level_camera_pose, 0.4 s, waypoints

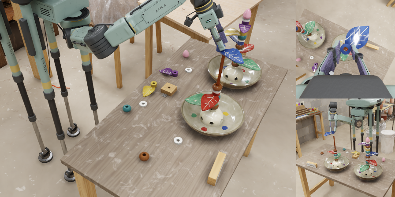R 265 592 964, 49 87 -6, -13 1 -99, 30. Base. Camera 998, 0 67 74, 100 0 0
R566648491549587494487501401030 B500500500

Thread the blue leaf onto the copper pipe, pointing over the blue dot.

R570647492550587496492500400022
